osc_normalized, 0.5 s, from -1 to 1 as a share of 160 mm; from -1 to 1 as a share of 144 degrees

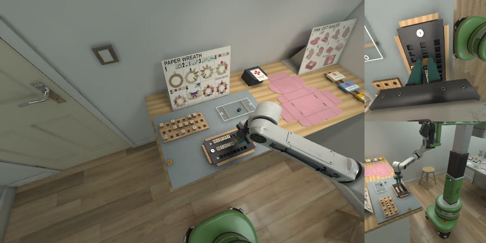R 611 -172 95, 0 0 -100, -100 0 0, 17. Base. Head -20 61. Camera 504 172 670, 46 -17 -87, -34 -94 0

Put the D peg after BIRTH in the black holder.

[-0.003, -0.002, -0.086, 0.000, 0.000, 0.000, 0.78, 0.000, 0.000, 0.000, 0.000, 0.000]
